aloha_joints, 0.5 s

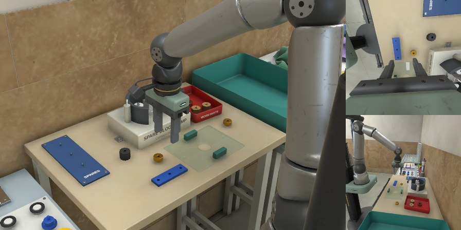R joints 49 10 53 118 -10 55 -82, 439 -5 119, 1 0 -100, 100 1 1, 51. Torso joints 414. Camera -239 576 710, 64 -57 -52, -66 -75 1
[0.856, 0.179, 0.922, 2.065, -0.175, 0.967, -1.424, 0.47, 0.414]

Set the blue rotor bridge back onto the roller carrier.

[0.813, 0.210, 0.898, 2.213, -0.225, 0.807, -1.351, 0.47, 0.414]
